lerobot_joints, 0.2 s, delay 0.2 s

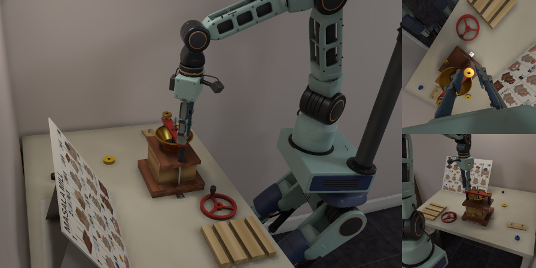R joints -32 15 -26 103 8 63 -155, 472 80 212, 1 0 -100, 37 93 1, 38. Torso joints 303. Camera 648 1057 783, -19 -85 -50, -98 16 11
{"j1.pos": -32.5, "j2.pos": 15.3, "j3.pos": -26.2, "j4.pos": 102.9, "j5.pos": 7.6, "j6.pos": 63.2, "j7.pos": -154.8, "grip.pos": 28, "t1.pos": 303.3}

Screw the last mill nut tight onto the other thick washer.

{"j1.pos": -33.6, "j2.pos": 15.7, "j3.pos": -27.6, "j4.pos": 102.6, "j5.pos": 8.1, "j6.pos": 63.4, "j7.pos": -144.1, "grip.pos": 13, "t1.pos": 303.2}
